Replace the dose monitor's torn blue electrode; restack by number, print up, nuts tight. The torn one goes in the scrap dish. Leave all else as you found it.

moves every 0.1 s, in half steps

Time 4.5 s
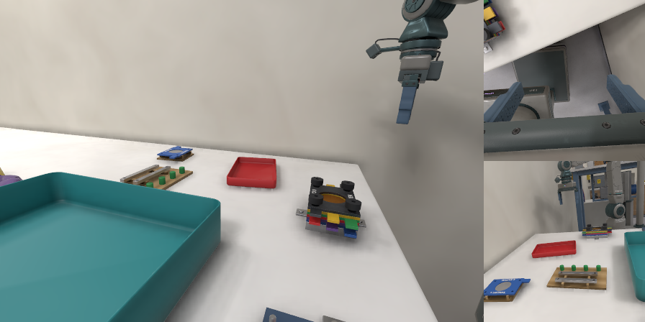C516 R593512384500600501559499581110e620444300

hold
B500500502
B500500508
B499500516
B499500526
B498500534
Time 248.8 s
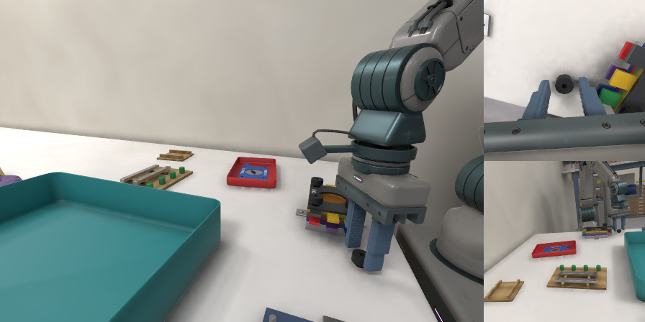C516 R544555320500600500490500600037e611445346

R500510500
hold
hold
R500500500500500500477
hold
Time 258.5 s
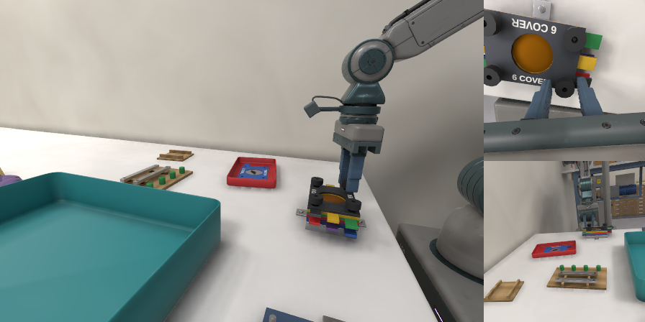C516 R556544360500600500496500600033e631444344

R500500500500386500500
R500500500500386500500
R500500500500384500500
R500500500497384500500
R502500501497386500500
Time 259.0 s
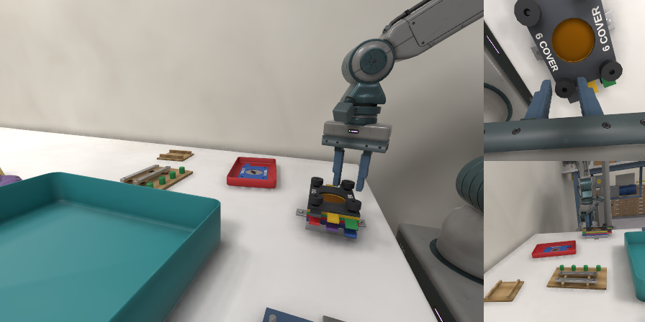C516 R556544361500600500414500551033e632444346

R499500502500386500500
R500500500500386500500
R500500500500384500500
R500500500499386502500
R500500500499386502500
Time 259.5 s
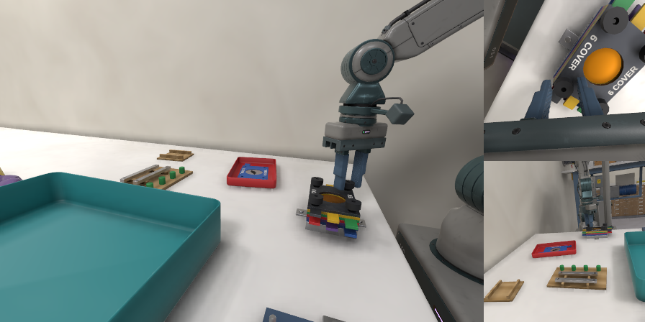C516 R556544361500600500410500456033e632444349

R500500500500396500500
R500500500500412500500
R500500500500454500484
R502500501500510500500
R500500500500560500500
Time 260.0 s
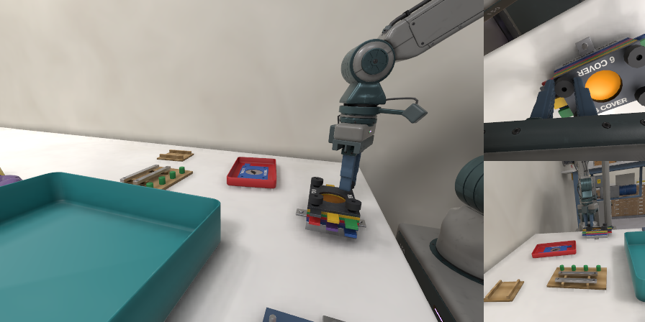C516 R556544361500600500433500426024e632444350

R500500500500594500500
R500500500500608500500
R500500500500614500500
R498500499501614498500
R498500499501616498500
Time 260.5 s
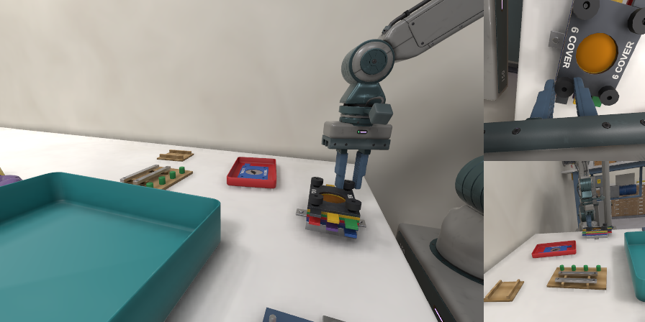C516 R556544361500600500401500511024e632444348

R498500499501614498500
R498500499501614498500
R498500499501614498500
R498500499500616500500e496500486
R498500499500616500500
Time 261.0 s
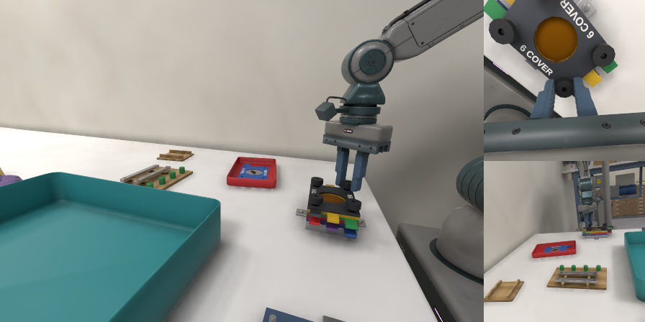C516 R556544361500600500455500589024e632444346

R498500499500616500500
R498500499503614500500
R498500499503614500500
R498500499501614498500
R498500499500614500500
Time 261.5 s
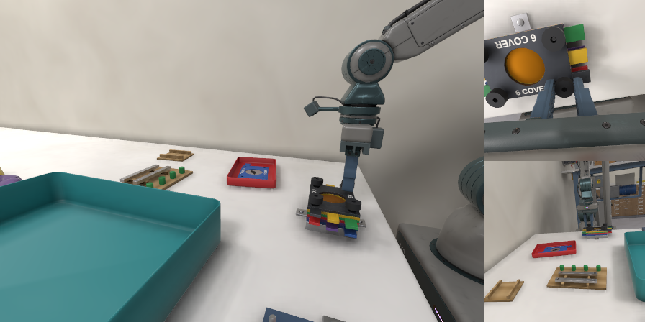C516 R556544361501600500550500587024e631444343

R500500500502614501500
R500500500503614500500
R500500500503616500500
R500500500501616498500
R500500500501614498500
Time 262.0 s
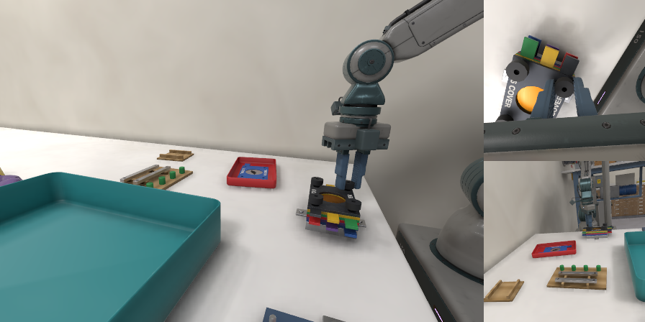C516 R556544361500600500600500505024e631444341

R500500500501614498500
R500500500501614498500
R500500500501616498500
R500500500501616498500
R500500500501614498500e495502482
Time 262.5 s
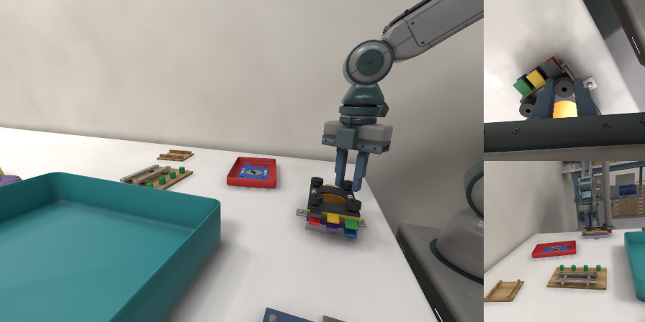C516 R556544361500600500559500419024e630445339

R500500500500604500500
R500500500500588500500
R500500500500560500500
hold
R500500500500508500500
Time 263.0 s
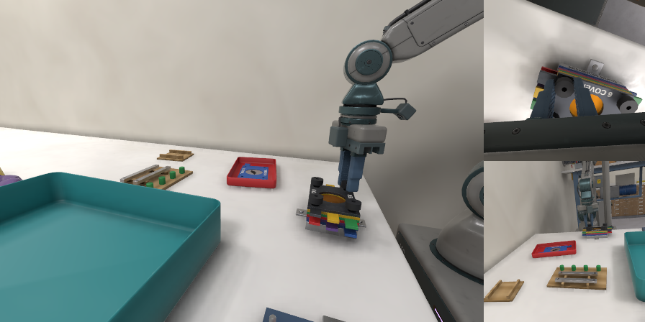C516 R556545361500600500509500400024e629445336

hold
hold
R500500500500474500510
R500500500500446500509
R500500500500416500500
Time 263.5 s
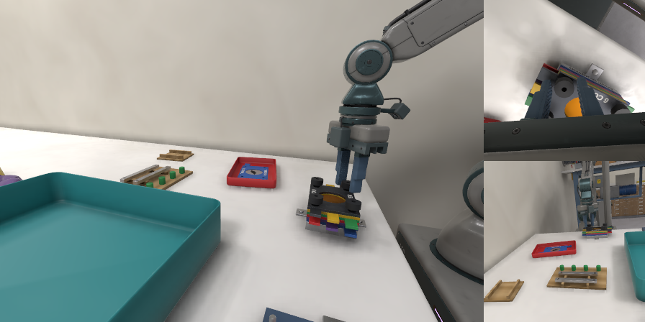C516 R556545361500600500532500405033e630445336

R500500500500398500500
R500500500500388500500
R500500500499386502500
R500500500497384500500
R500500500498384499500
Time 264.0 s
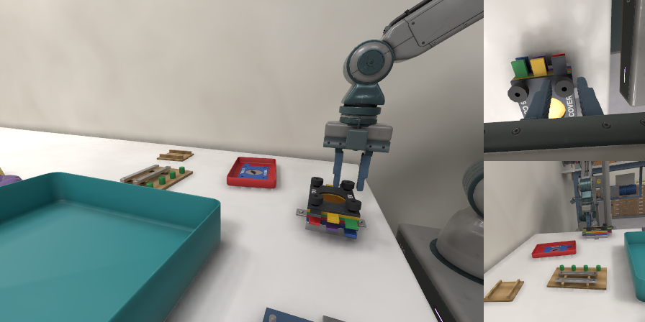C516 R556545361500600500596500473033e630445340

R500500500500386500500
R500500500499386502500
R500500500499386502500
R499500502500386500500
R500500500500386500500
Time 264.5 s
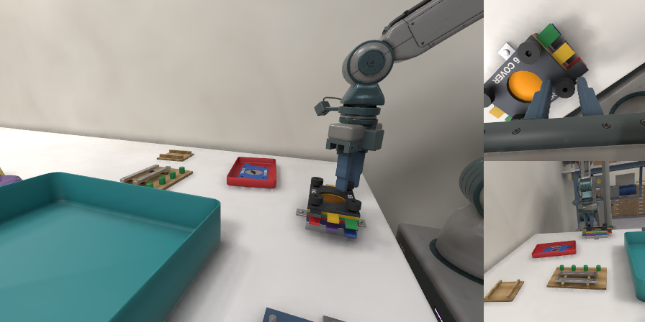C516 R555545361500600500576500565033e631444342

R500500500500384500500
R500500500498384499500
R500500500498386499500
R500500500500386500500
R502500501499386502500
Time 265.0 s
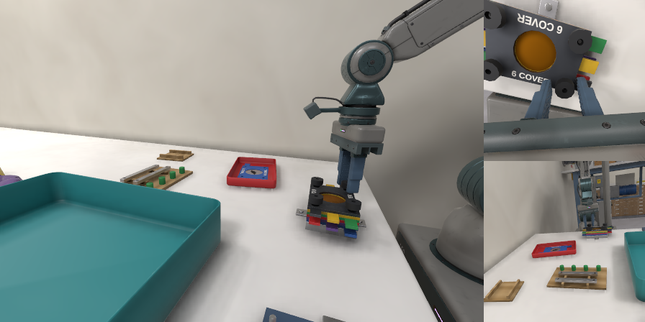C516 R555545361500600500486500599033e631444345

R502498501499386502500
R500500500500386500500
R498500499500384500500
R500500500498384499500
R502500501498386499500
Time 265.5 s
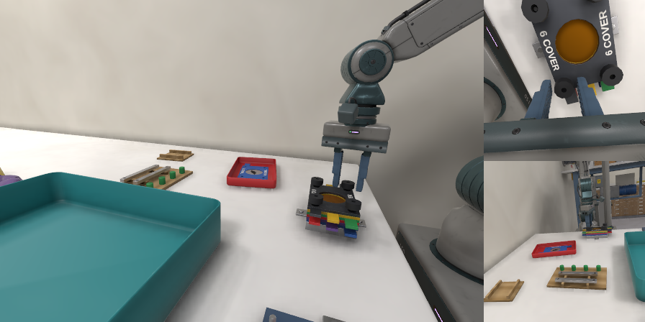C516 R556544361501600500409501542033e632444347

R500500500499386502500
R500500500499386502500
R500500500499386502500
R500500500500386500500
R500500500500388500500
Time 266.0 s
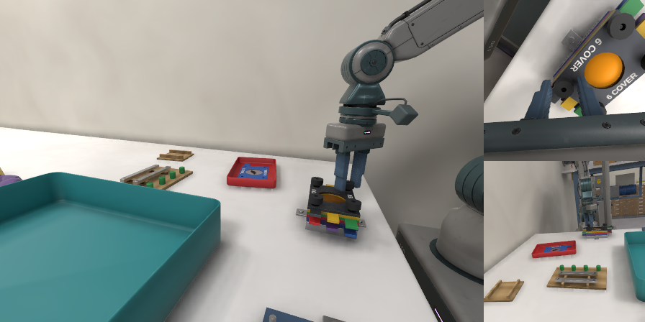C516 R556545361500600500415500448033e632444349

R500500500500404500500
R500500500500428500484
R500500500500482500500
R500500500500536500500
R500500500500580500500
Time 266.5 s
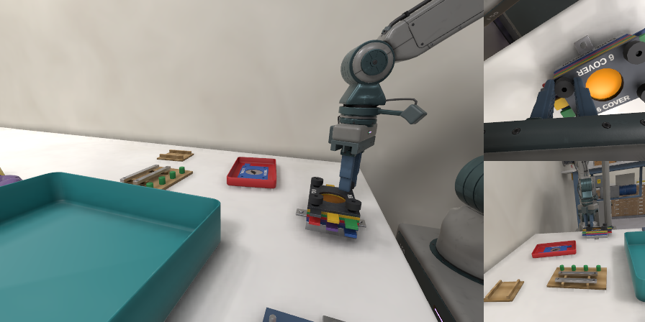C516 R556545361500600500428500431024e632444349

R500500500500602500500
R500500500500612500500
R500500500500614500500
R500500500503616500500
R500500500503616500500
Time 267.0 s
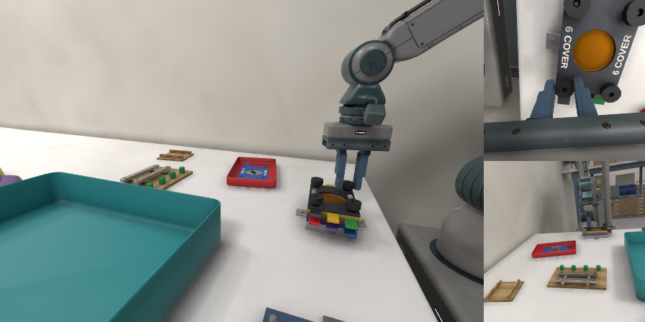C516 R556545361500600500402500521024e632444348

R498500499501614498500
R498500499500614500500
R498500499500614500500
R498500499500614500500
R500500500501614498500e496498486
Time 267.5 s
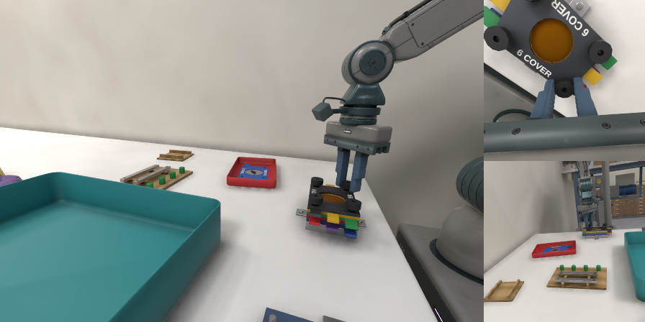C516 R556545361500600500463500593024e632444346

R500500500501616498500
R500500500501616498500
R500500500503614500500
R500500500503614500500
R500500500503614500500
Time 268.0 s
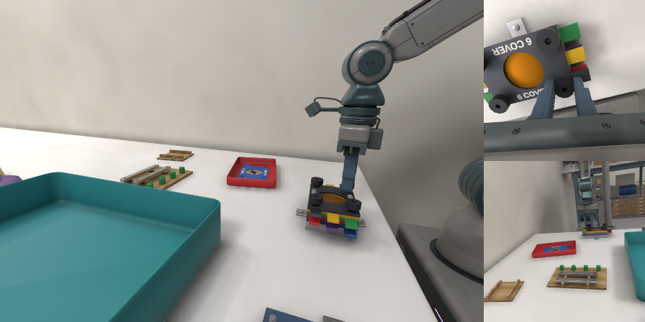C516 R556545361500600500558500581024e631444343

R500500500500616500500
R500500500500616500500
R500500500501614498500
R500500500501614498500
R500500500501614498500
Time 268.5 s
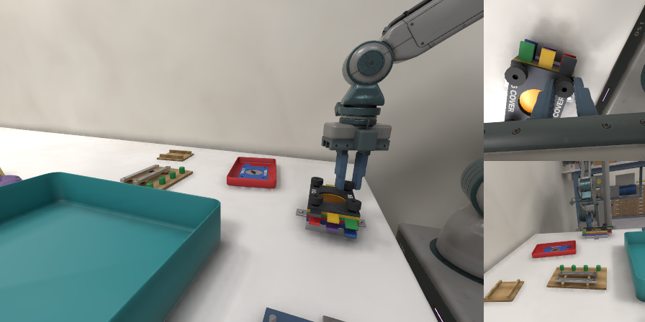C516 R556545361500600500600500496024e631444341

R500500500501616498500
R500500500501616498500
R500500500501614498500
R500500500501614498500
R500500500501612498500
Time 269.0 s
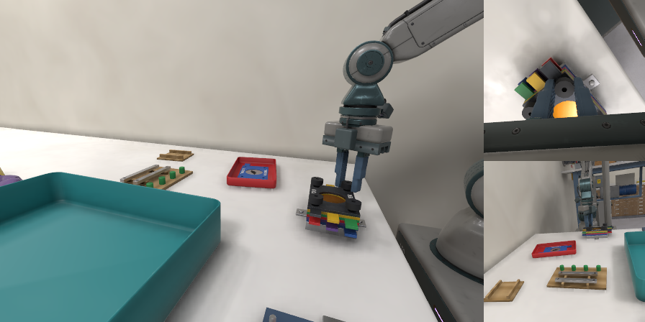C516 R556545361500600500551500414024e630445339

R500500500501596498500e493502483
R500500500501574498500
R500500500500544500500
hold
hold
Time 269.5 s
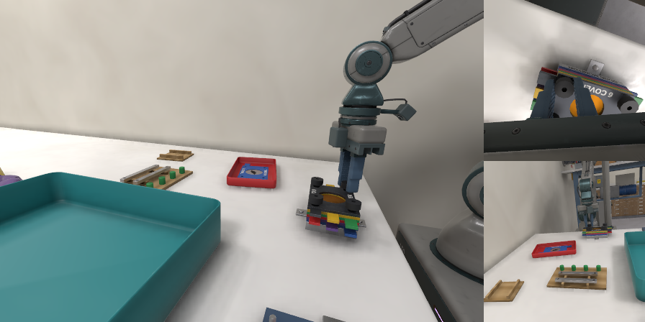C516 R556545361500600500509500400024e629445336

hold
R500500500500474500510
R500500500500446500509
R500500500500418500500
R500500500500402500500
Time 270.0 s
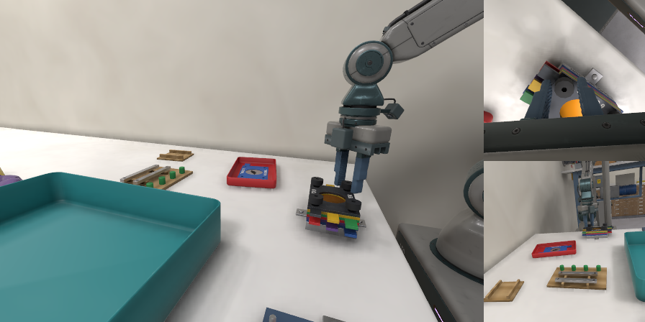C516 R556545361500600500547500412033e629445337

R500500500499392502500
R500500500497388500500
R500500500498388499500
R500500500500388500500
R500500500499388502500
